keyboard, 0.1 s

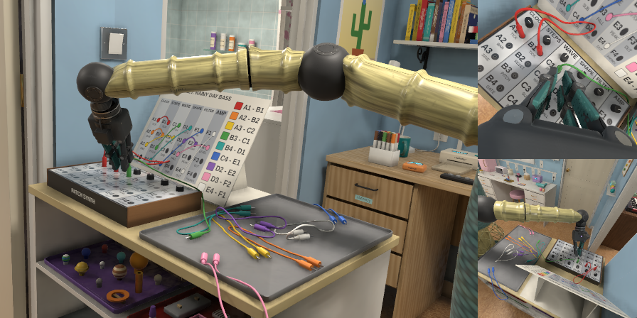R -267 297 1167, 12 85 52, 97 0 -24, 12. Base. Camera 1217, 2 23 97, 100 -8 0

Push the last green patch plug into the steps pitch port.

> r18 s10
